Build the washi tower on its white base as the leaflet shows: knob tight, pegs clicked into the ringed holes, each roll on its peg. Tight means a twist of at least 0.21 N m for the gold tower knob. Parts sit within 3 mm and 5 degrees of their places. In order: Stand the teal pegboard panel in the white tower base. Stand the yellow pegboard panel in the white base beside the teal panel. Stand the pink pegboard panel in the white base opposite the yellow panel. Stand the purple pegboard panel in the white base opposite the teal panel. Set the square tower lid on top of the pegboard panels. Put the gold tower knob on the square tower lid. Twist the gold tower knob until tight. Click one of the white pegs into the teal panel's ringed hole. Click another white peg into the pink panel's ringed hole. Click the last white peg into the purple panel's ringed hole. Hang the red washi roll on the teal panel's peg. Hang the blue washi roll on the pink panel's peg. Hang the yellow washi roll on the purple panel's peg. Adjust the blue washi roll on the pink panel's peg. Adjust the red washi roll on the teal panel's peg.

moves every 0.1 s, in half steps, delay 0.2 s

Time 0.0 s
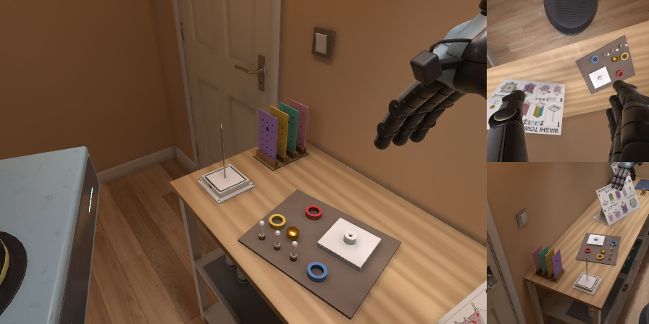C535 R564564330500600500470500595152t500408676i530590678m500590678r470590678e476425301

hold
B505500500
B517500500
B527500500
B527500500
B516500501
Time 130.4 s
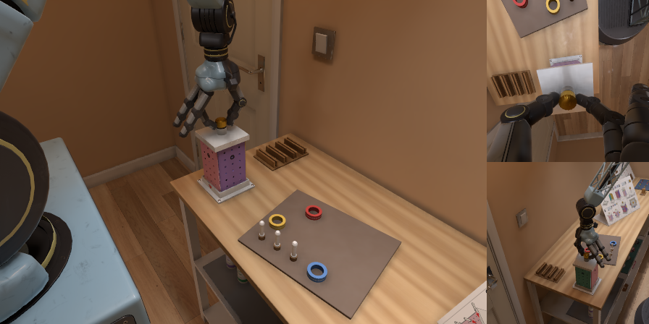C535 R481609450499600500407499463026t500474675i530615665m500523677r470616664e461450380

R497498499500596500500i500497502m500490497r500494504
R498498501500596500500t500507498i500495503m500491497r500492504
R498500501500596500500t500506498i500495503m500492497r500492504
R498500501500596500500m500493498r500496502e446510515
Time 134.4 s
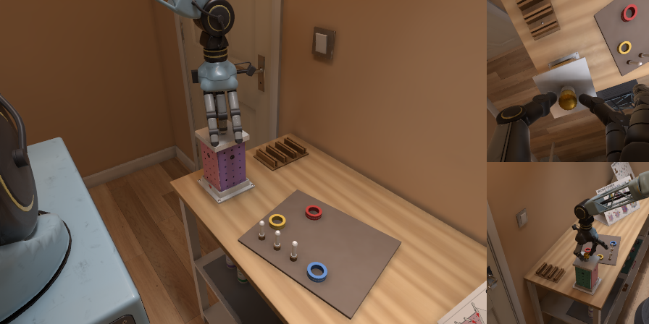C535 R481610451500600500526500403040t500468676i530619661m500531678r470619662e396481398

R500498500500410500500
R500498500500410500500i500501499r500501499e532470491
R501498502501410502500
R498500501500408500500e535470489
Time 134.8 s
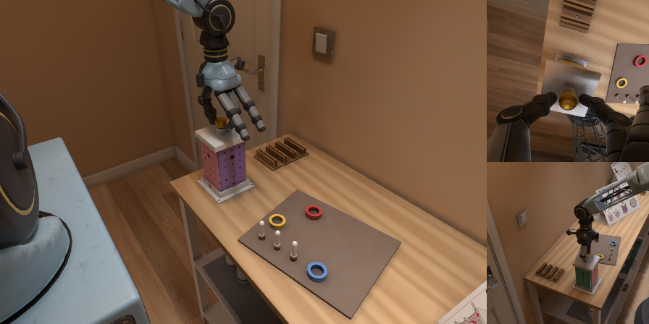C535 R481609451500600500578500438040t500468676i530624657m500531678r470624657e403474397

R500498500502406499500
R497498499500406500500e537470488
R499498498500406500500
R500500500500406500500e541474488
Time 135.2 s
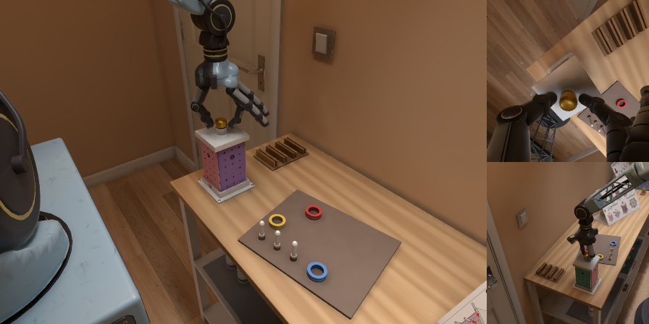C535 R481609451500600500600500502040t500468676i530624657m500531678r470624657e411467394

R500500500500414500500t500503500m500497500
R500498500500430500500t500505500m500495500
R502498499500454500500e520488495
R499498498501480502500t500504500m500495500
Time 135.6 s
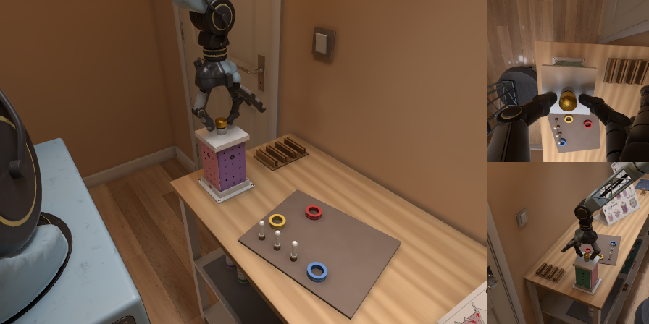C535 R481610451500600500577500563038t500469676i530625657m500530678r470624657e419462392

R499500498i500499501m500497499r500499501
Rt500506498i500496504m500490497r500496504
Rt500510497i500493506m500484495r500493506
Rt500508497i500493506m500487496r500493506
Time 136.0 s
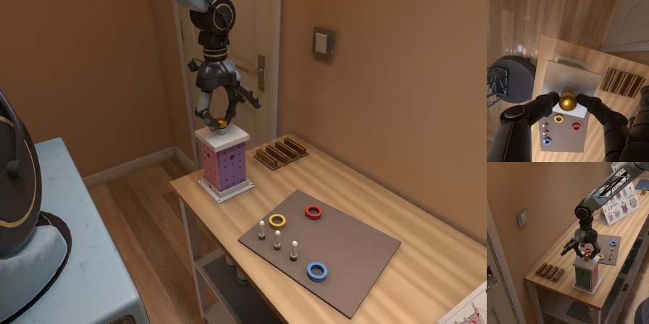C535 R481609451500600500567500574029t500473676i530624657m500525678r470624657e422460391

Rt500509497i500492506m500486495r500492506
Rt500515495i500492506m500477491r500492506
R500500500500504500500t500517494i500492506m500474489r500492506
R502498499500524500500t500518494i500492505m500472489r500492505
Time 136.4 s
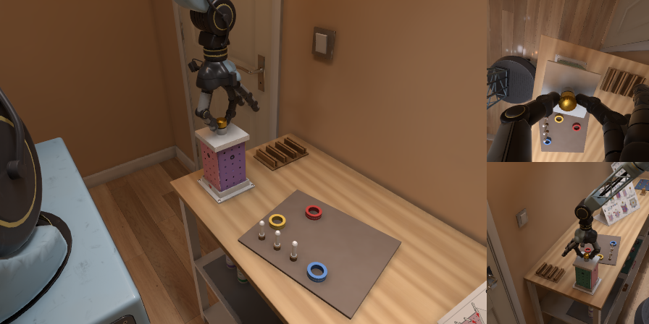C535 R481610451500600500568500574026t500474675i530616664m500523677r470616664e422460391

R502498499500544500500t500519493i500492505m500472488r500492505
R501500497500554500500t500520492i500492505m500470487r500492505e470518508
R501498497500556500500t500522491i500492505m500466485r500492505
R501498497498558501500t500523491i500492504m500465484r500492504
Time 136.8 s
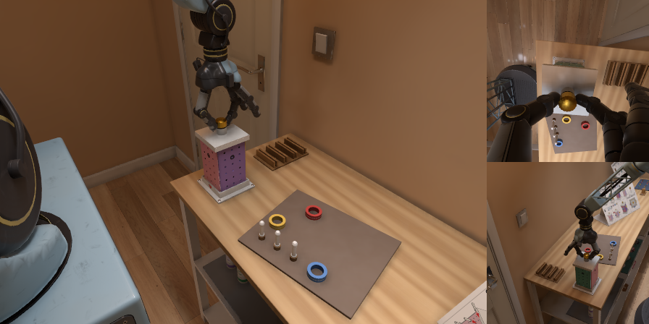C535 R481610451500600500582500558025t500475675i530607670m500523677r470606670e421461391

R501498497498554501500i500495502r500495502
R501498497500534500500i500497501r500497501
Ri500496501r500496501
hold
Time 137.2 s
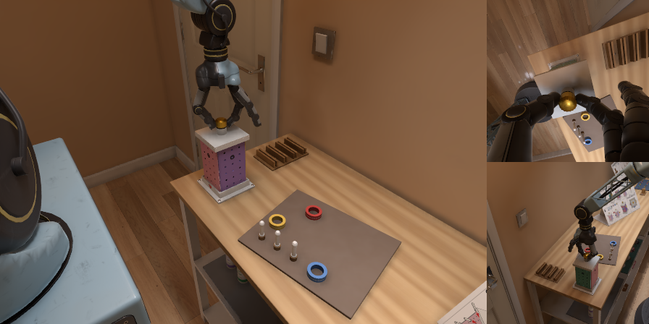C535 R481610451500600500598500522024t500475675i530598675m500523677r470598675e415465393

R499498498498500501500
hold
hold
R500498496500520500500
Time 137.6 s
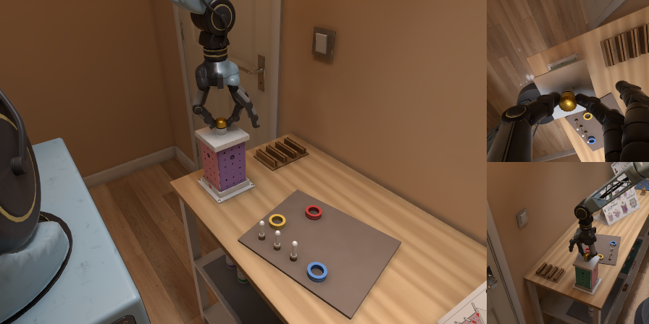C535 R481610451500600500598500520024t500475675i530594676m500523677r470594676e414465393

R500498496500538500500e480512505
R500498496499544503500
R501498497499542503500
R500498496500528500500
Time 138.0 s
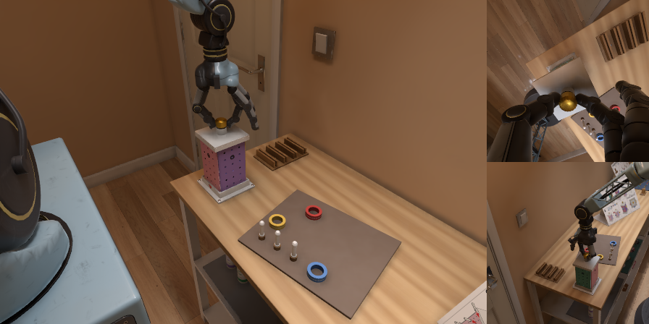C535 R481610451501600500600499503024t500476675i530594676m500523677r470594676e412466394

R498498497500512500500
hold
hold
R498498497499514503500
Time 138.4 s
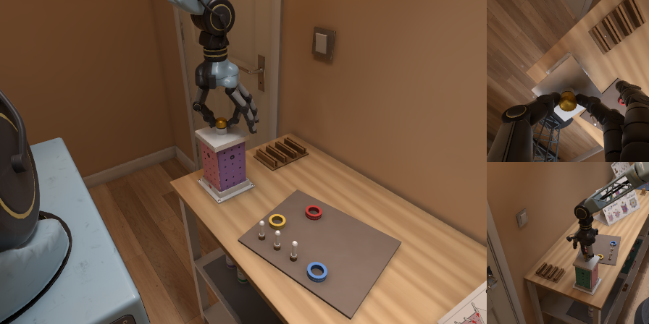C535 R481610451501600500599499487024t500476675i530594676m500523677r470594676e410468394

R498500497499528503500e487512505
R498500497500522500500
R498498497500510500500
hold
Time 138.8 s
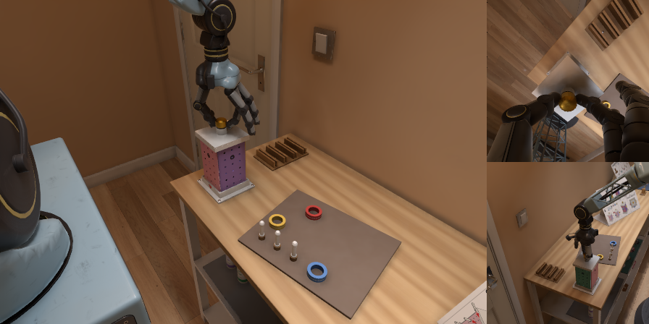C535 R481610451500600500597500476024t500476675i530594676m500523677r470594676e409469395

hold
R498498497499514503500
R498498497499526503500
R497498495501522502500
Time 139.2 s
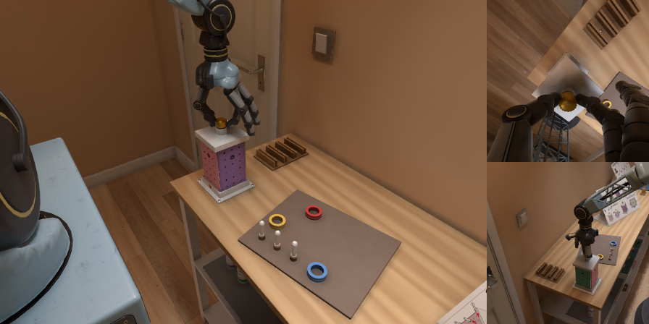C535 R481610451501600500596499474024t500476675i530594676m500523677r470594676e407470395

hold
hold
R498498497498514501500
R497498495498526501500
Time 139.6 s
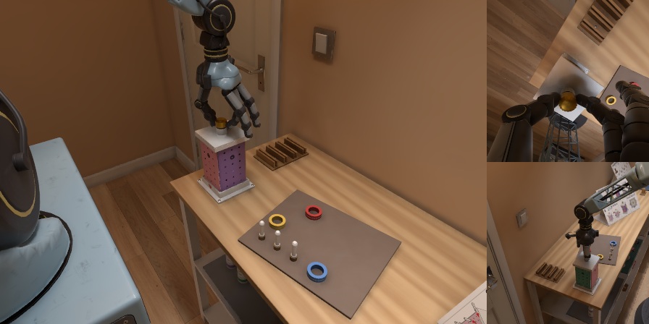C535 R481610451501600501593500463024t500476675i530594676m500523677r470594676e407471395

R498498497499522503500
hold
R499498498501502502500
hold
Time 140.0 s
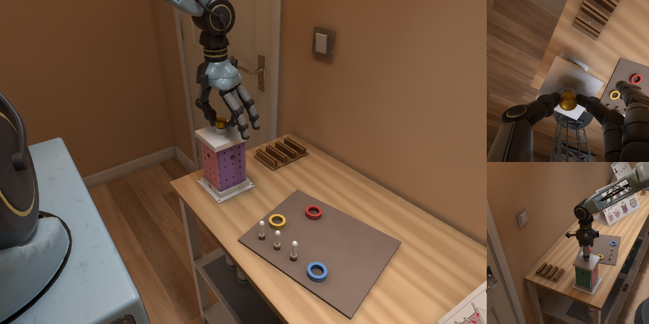C535 R481610451500600500587500451023t500476675i530594676m500523677r470594676e405472396

Rt500521491m500466485
hold
R499498498500506500500
R499498498500530500500e486514504
R499498498501552502500
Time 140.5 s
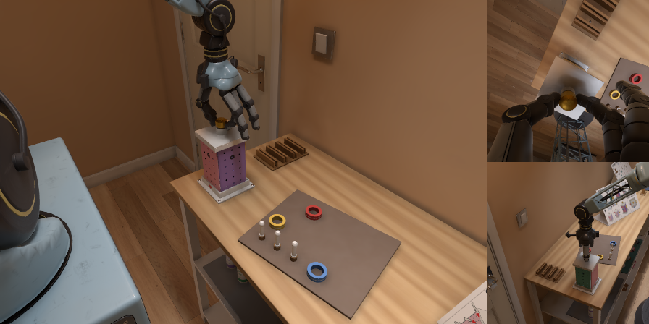C535 R481610451500600500587500452023t500476675i530594676m500523677r470594676e405472396

R500498500501542502500
hold
Rm500468485
hold
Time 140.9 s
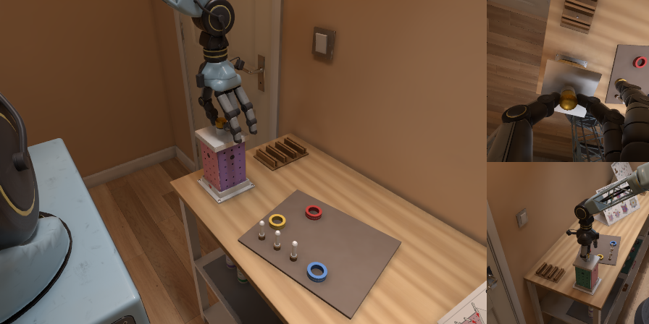C535 R481610451500600500573500431023t500476675i530594676m500523677r470594676e402474396

hold
Rt500510496m500483494
Rt500501500m500499500
Rt500499500m500501500
hold
Rt500499500
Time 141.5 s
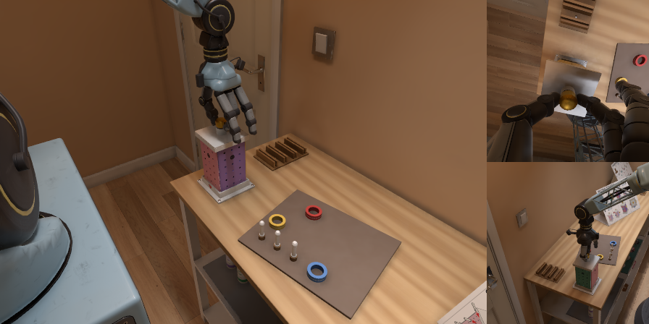C535 R481610451500600500572500431025t500475675i530594676m500523677r470594676e402475396

Rt500499500i500502499m500500499r500502499
Rt500495500i500506498m500504500r500506498
Rt500494500i500517491m500505500r500517491
Rt500494500i500520489r500520489
Rt500497500i500519488r500519488
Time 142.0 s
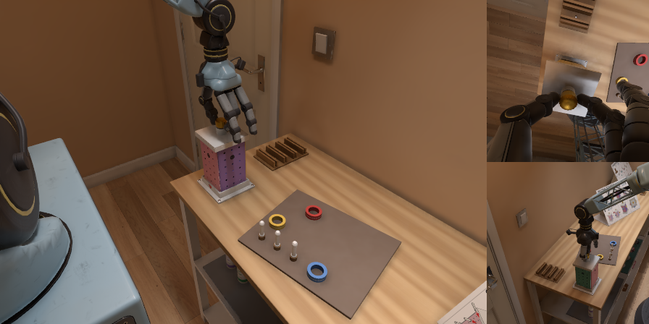C535 R481609451500600500572500430032t500472676i530598675m500527677r470598675e402474396

Ri500514490r500514490
Ri500510492r500510492
hold
hold
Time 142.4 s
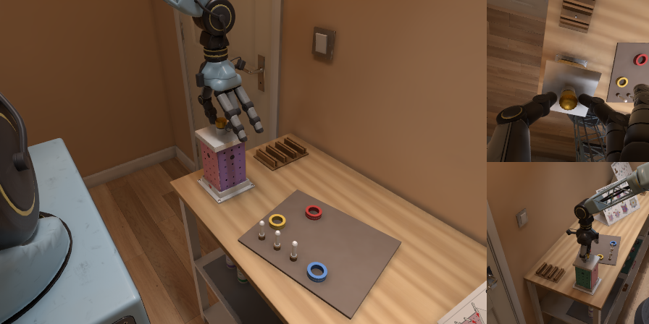C535 R481609451500600500572500430039t500468676i530619662m500530678r470619662e402474396

R500488500i500502498r500502498
R501476497
R503464494e493484488
R511458482502504499500
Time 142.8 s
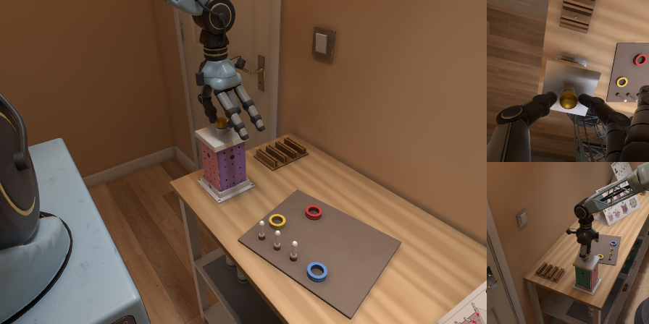C535 R481608451500600500572500430039t500468676i530624658m500530678r470624658e402474396

R526460453507520489500
R543468419514538480500t500501500m500499500e461462456
R551494397517548474500t500504500m500496500e451480464
R554522395515550470500
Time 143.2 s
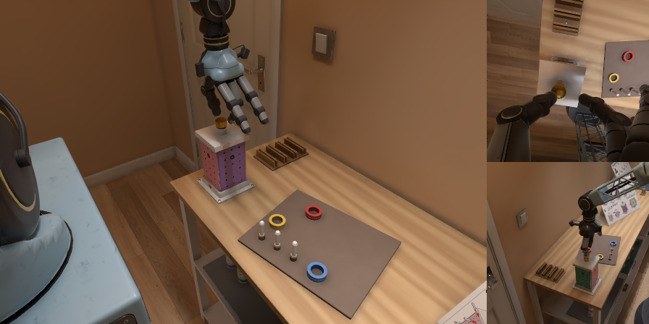C535 R485600444505600504564499423039t500468676i530625657m500530678r470625657e400468391

R555544396511550468500t500500501m500500501
R553552400508550465500t500505499i500498502m500492498r500498502e448550514
R551560401505552465500t500501500i500501500m500499500r500501500e441580530
R548562407502550464500t500503499i500499501m500495499r500499501e448596537
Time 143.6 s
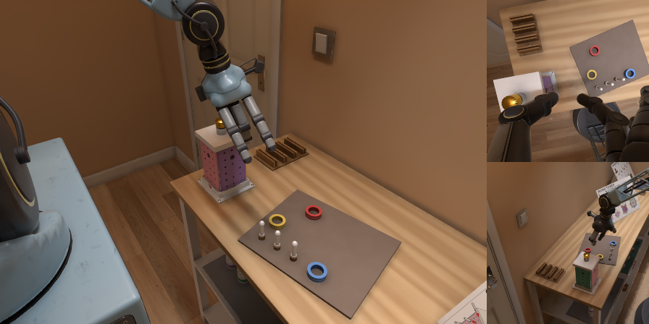C535 R497605422528596509533499406034t500470676i530625657m500528678r470625657e392466386

R545558418500544468500t500507498i500495504m500491497r500495504e459594537
R539550431498536473500t500500501i500499500m500501501r500499500e461602536
R532548440496532477500t500499501i500504496r500504496e456618535
R530550444494532478500i500509492r500507494e463622533
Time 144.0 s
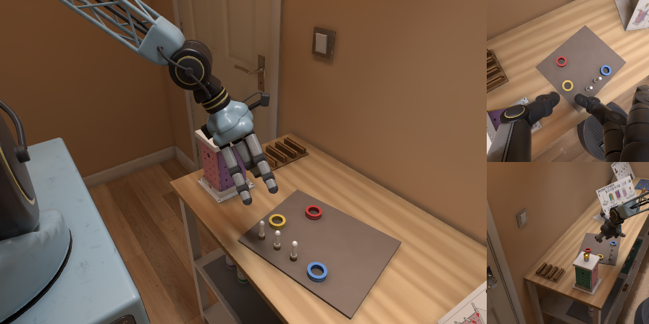C535 R508616404550586498499498400022t500475675i530619662m500520676r470619662e384482393

R532552444493534476500m500503501e471622530
R536552442493534476500i500505496e477628527
R534556443492532479500e482636524
R532560444491532480500e491636521
